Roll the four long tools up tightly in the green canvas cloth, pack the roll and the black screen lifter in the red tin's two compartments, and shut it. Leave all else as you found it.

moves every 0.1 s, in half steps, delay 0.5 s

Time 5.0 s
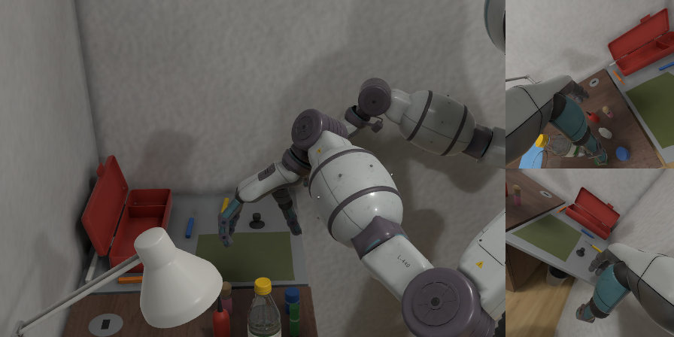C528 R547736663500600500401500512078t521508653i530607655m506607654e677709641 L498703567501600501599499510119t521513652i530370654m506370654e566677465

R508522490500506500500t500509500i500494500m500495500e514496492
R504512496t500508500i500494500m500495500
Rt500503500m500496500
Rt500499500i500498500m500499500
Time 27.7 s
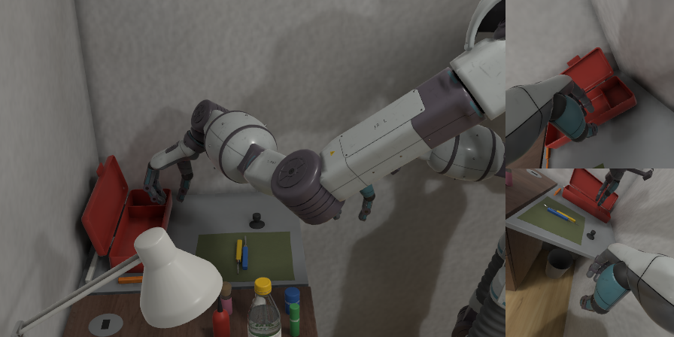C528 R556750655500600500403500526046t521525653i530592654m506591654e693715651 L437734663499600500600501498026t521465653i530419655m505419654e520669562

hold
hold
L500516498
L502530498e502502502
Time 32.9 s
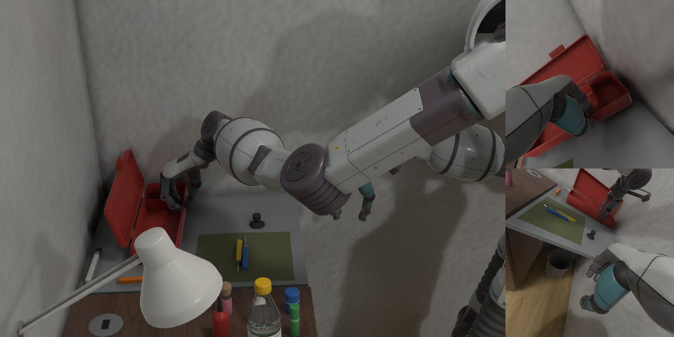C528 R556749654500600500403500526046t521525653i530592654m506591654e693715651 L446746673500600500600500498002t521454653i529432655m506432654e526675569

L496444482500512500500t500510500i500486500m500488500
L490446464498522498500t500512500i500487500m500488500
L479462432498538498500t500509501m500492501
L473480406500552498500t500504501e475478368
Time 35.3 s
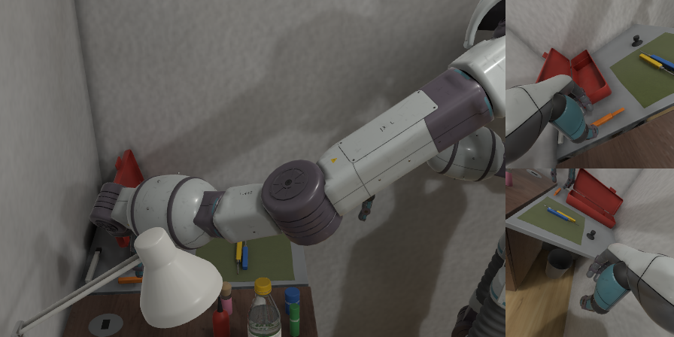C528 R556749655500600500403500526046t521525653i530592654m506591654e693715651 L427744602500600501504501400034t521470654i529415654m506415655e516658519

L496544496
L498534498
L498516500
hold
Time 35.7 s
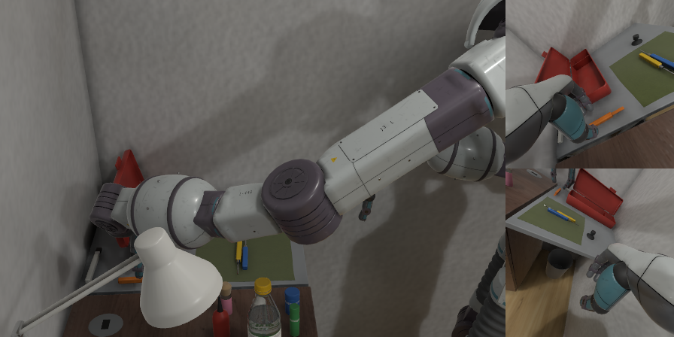C528 R556749654500600500403500526046t521525653i530592654m506591654e693715651 L426746601500600501504501400034t521470654i529415654m506415655e515659521

Li500499501
hold
Lt500495500i500500501m500502500
Lt500493500i500503500m500505500
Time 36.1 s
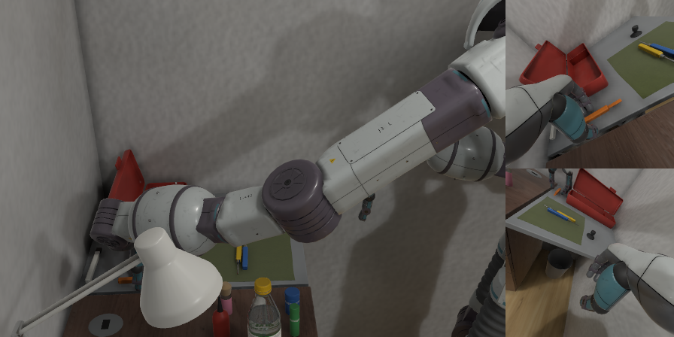C528 R556749655500600500403500526046t521525653i530592654m506591654e693715651 L426753601500600501504501400034t521470654i529415654m506415654e516662526

L500502500i500505500m500505500
Lt500499499i500506500m500505500
Li500505500m500505500
Li500506500m500505500
Li500507500m500505500
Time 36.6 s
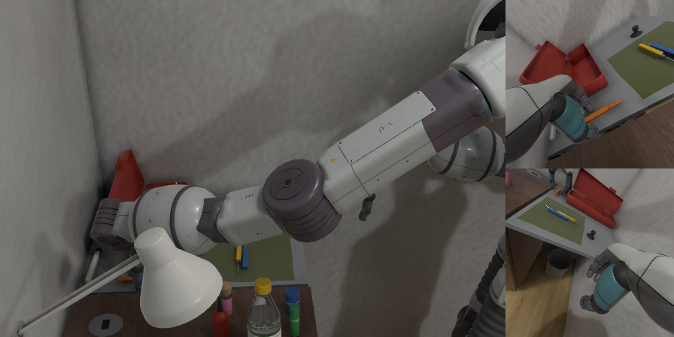C528 R556749654500600500403500526046t521525653i530592654m506591654e693715651 L426753601500600501504501400030t521467654i529416655m506417655e516662526

Li500507500m500505500
Lm500502500
Lt501494499i500505498m500502499
Lt501489498i500508497m500503498
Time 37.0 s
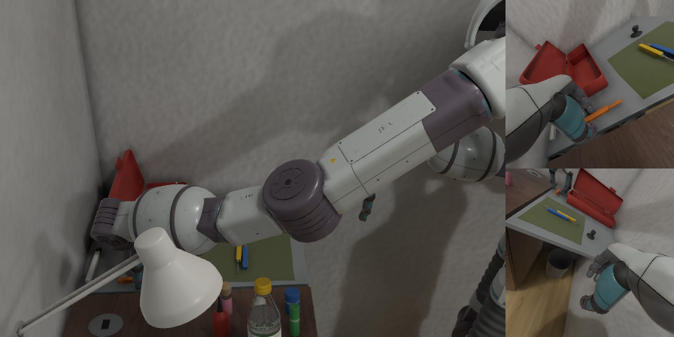C528 R556749655500600500403500526046t521525653i530592654m506591654e693715651 L426753601500600501504501400022t521466653i529422655m506424655e516662526

Lt501487497i500508497m500504498
hold
Lt501491498i500506498
L500494500
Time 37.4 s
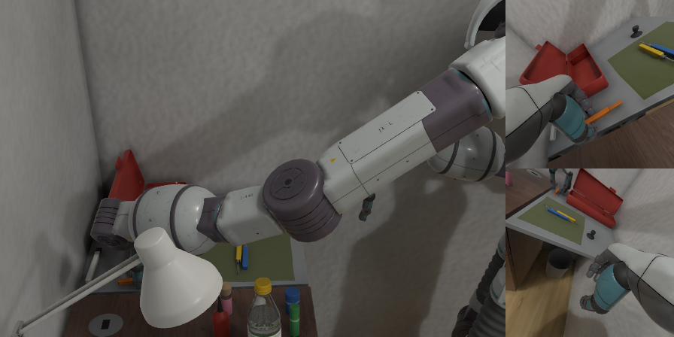C528 R556749654500600500403500526046t521525653i530592654m506591654e693715651 L426753601500600501504501400014t521463652i529429654m506428654e516662526

L500474500i500507498m501504499
L502454500500496502500t501491498e498478460
L512440502502488504500
L528438504504478504500
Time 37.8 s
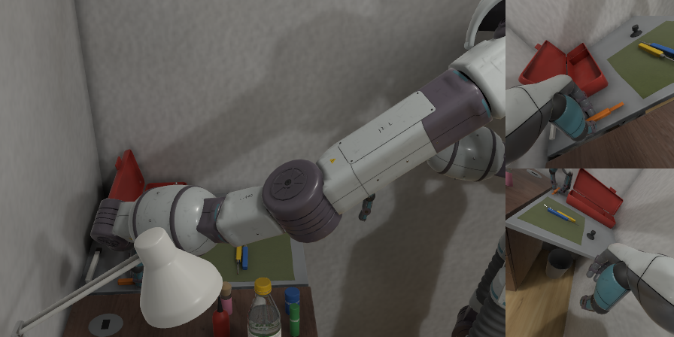C528 R556749654500600500403500526046t521525653i530592654m506591654e693715651 L426753601500600501504501400009t522460652i530431654m506429653e516662526

L544446510508466506500
L554446514510458508500
L564460519510458508500
L570480523510460508500e547516432
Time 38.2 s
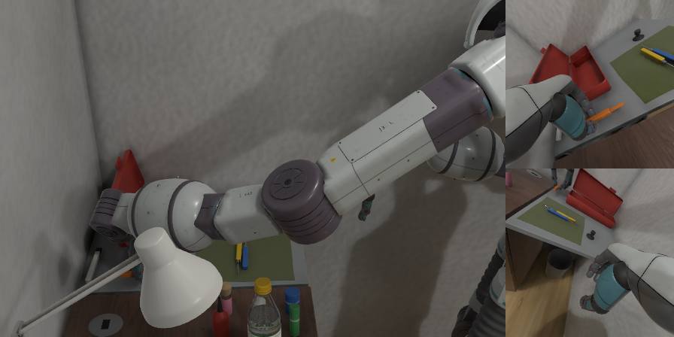C528 R556749655500600500403500526046t521525653i530592654m506591654e693715651 L427742601498600501510501401009t522460652i530431654m506430654e516658517

L572496525512462506500e560554452
L572500523510462508500e566566467
L574500525508460508500e566568479
L576500527510458510500
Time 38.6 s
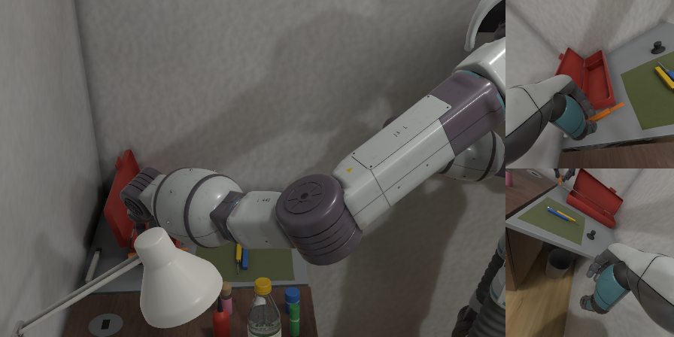C528 R556749654500600500403500526046t521525653i530592654m506591654e693714651 L437733604492600504536506407009t522460652i530431654m506430654e523654496

L586506529508456510500
L594504531508450512500
L600506535510444512500
L606510535510440512500e611618567
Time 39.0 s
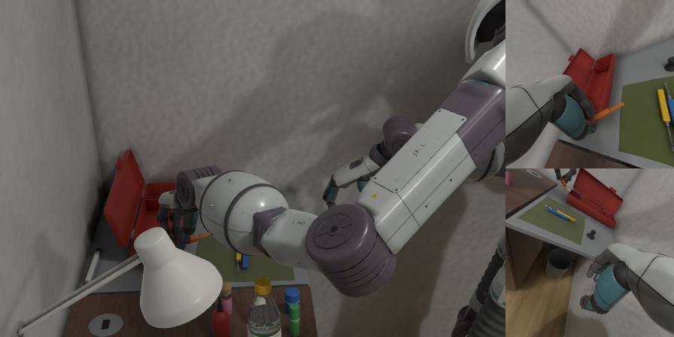C528 R556749655500600500403500526046t521525653i530592654m506591654e693714651 L452732609485599507561515422009t522460652i530431654m506430654e536666488

L600520533510440514500t501489498i500508498m500504499e611608583
L584542529508444512500
L564556523506452510500
L544552514502462508500
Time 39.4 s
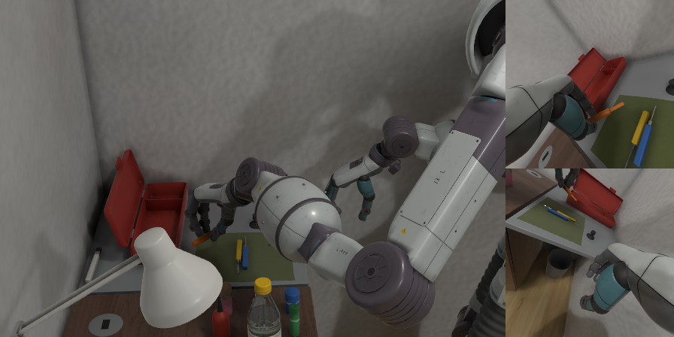C528 R556749654500600500403500526046t521525653i530592654m506591654e693715651 L475732616474596508585527455009t522460652i530431654m506430654e555688492

L526538508500476506500
L512522504
hold
hold
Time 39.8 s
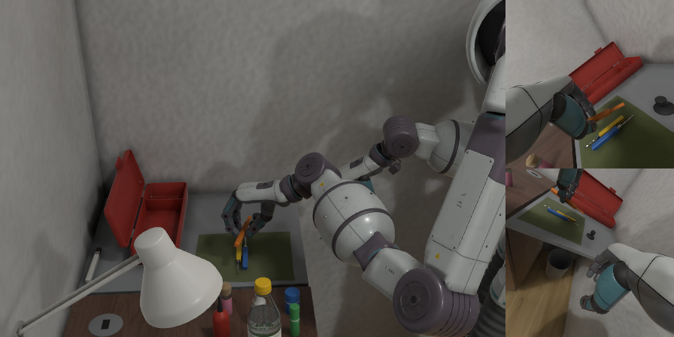C528 R556749655500600500403500526046t521525653i530592654m506591654e693715651 L489738621465594504593535489008t522460653i530431655m506430654e578707508

hold
hold
hold
L500502500
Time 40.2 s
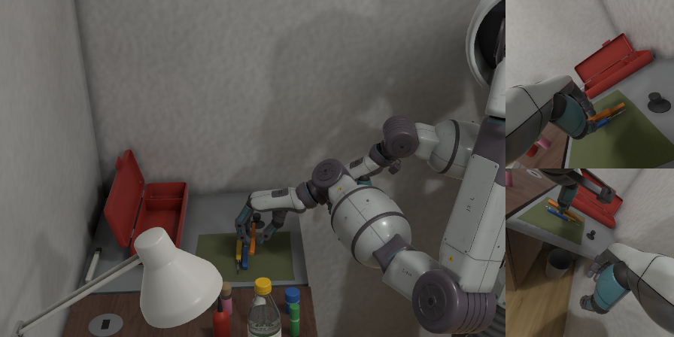C528 R556749654500600500403500526046t521525653i530592654m506591654e693715651 L493743622462592501592538499008t522460653i530432655m506430654e584711514

hold
L500502500
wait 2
L508516500500498500500
L512530500
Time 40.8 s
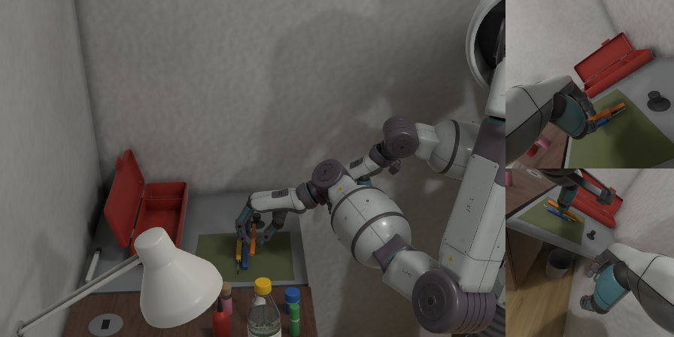C528 R556749654500600500403500526046t521525653i530592654m506591654e693715651 L493743622462593500593538499008t522460653i530432655m506430654e584711514

L508534500e506502498
L496526500t502489496
L490520500
L490512500
L494504500
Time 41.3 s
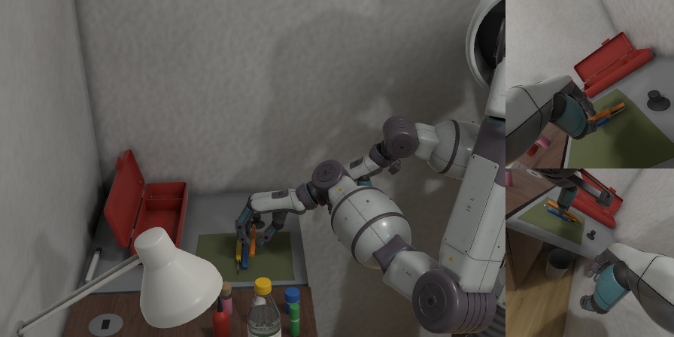C528 R556749654500600500403500526046t521525653i530592654m506591654e693715651 L494746622463593500593537500008t522460653i530432655m506430654e586712515

hold
hold
hold
L498502498t501492498i499506498m500503499
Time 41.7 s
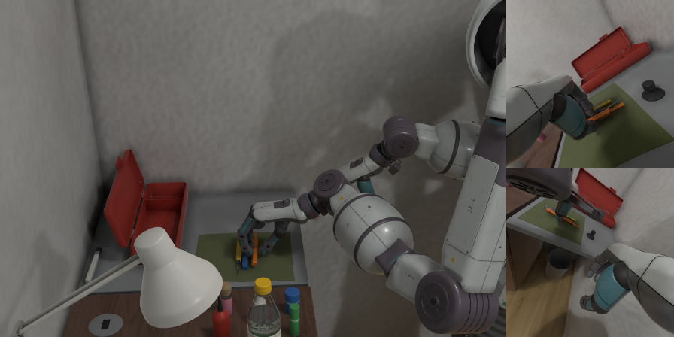C528 R556749654500600500403500526046t521525653i530592654m506591654e693715651 L493751622462593500593538500008t522460653i530431655m506430654e585712515

L496502498t500497499i500502499m500501499
L494500500t500501500i500499500m500499500
L496498500
L496496500i500499500m500499500
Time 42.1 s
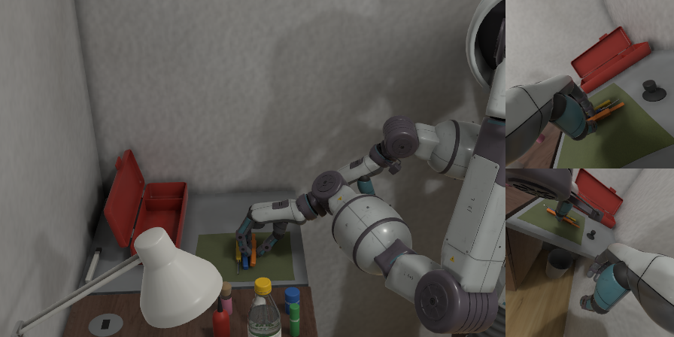C528 R556749654500600500403500526046t521525653i530592654m506591654e693715651 L493751622462592500592538500008t522460652i530431655m506430654e585712515

L496494500t500501500i500499500m500499500
L498488500t500503500i500497500m500497500
L500478498t500508500i500492500m500491500
L496462494500502498500t500508500i500488500m500489500
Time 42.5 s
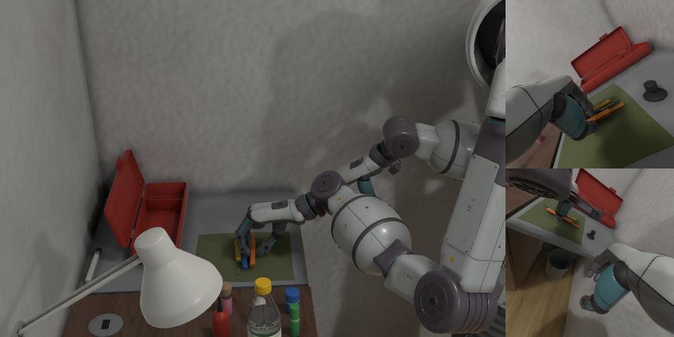C528 R556749654500600500403500526046t521525653i530592654m506591654e693715651 L492751622462593500593538500011t522461653i530430655m506429654e585712515

L486452488498508498500t500505500e472484476
L456460474496518496500t499501500e448468452
L424478457494526494500t500498501e431450433
L406488447492532494500
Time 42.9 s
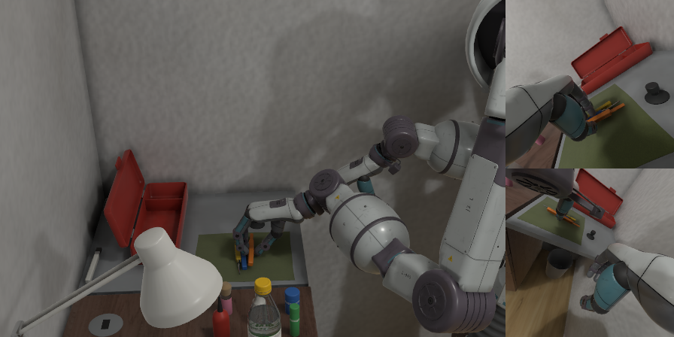C528 R556749654500600500403500526046t521525653i530592654m506591654e693715651 L491749622462593500593538500016t522463653i530428655m506427654e584712515

L400486445492534494500t500498500
L400488447492534492500
L398490451492534492500
L396492457494536492500e414414453
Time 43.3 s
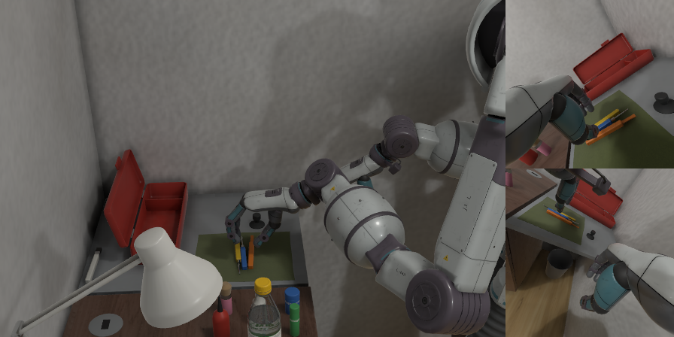C528 R556749655500600500403500526046t521525653i530592654m506591654e693715651 L483740617465594501593535487032t522469653i530417655m506417654e574705506

L392496463494536492500e412412467
L390496467494534492500e414414485
L390498471494534492500e416416499
L392500477494532494500e416420515
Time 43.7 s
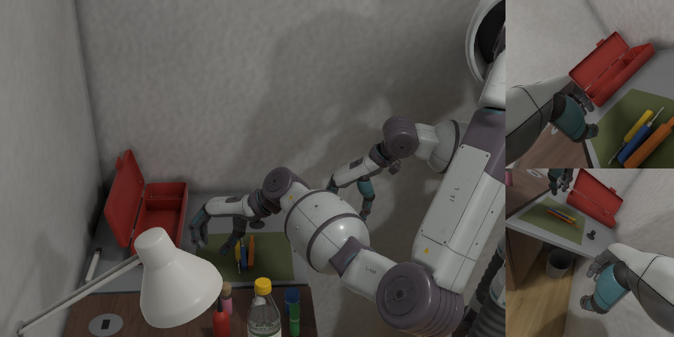C528 R556749654500600500403500526046t521525653i530592654m506591654e693714651 L464738607469595503589530465030t522467653i530417655m506417654e558690493

L396506481494530494500e418426531
L402506487494528494500e426436545
L410508493496526494500e436450559
L416512499494526494500e445470576
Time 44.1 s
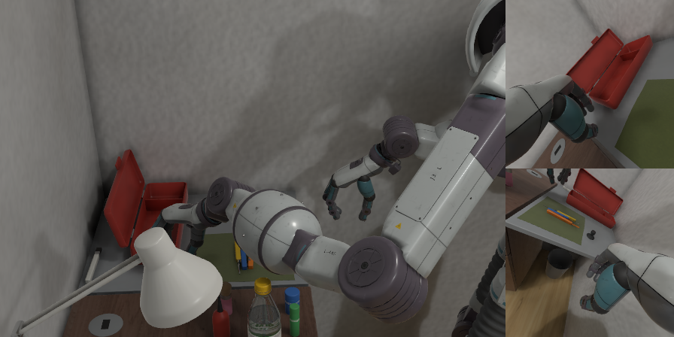C528 R556749654500600500403500526046t521525653i530592654m506591654e693715651 L439738600476597504576522439030t522467653i530417655m506417654e539672490

L418516513494526496500
L426522527494526496500
L446520534494522496500
L466514530496514498500
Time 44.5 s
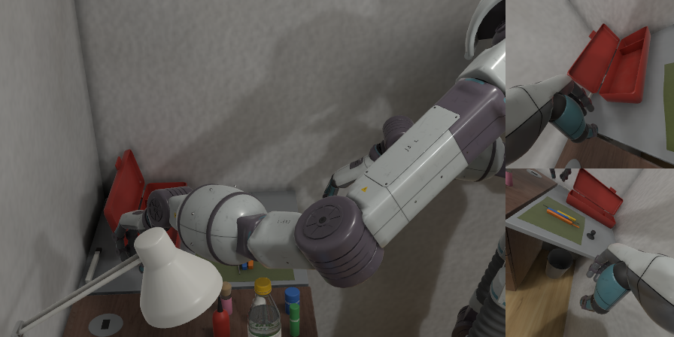C528 R556749654500600500403500526046t521525653i530592654m506591654e693715651 L421739598480598504563516424030t522467653i530417655m506417654e523658499

L486508516496506500500
hold
L500500498
hold
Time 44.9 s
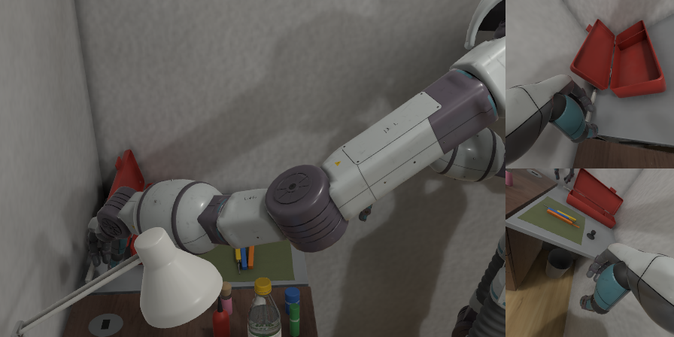C528 R556749654500600500403500526046t521525653i530592654m506591654e693715651 L404744601485599504548511413030t522467653i530417655m506417654e514658524

hold
hold
hold
hold
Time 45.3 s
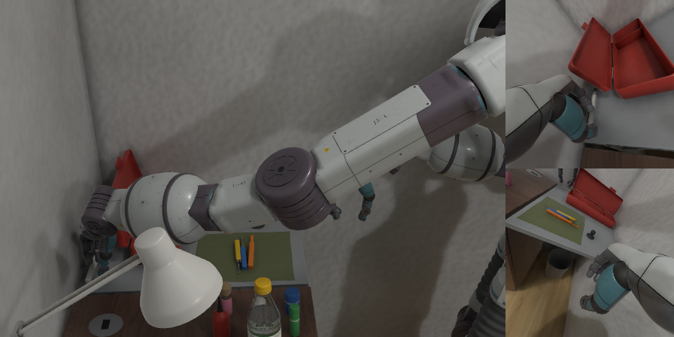C528 R556749655500600500403500526046t521525653i530592654m506591654e693715651 L402745604486599502544509410030t522467653i530417655m506417654e513658530

L500498498
hold
hold
hold
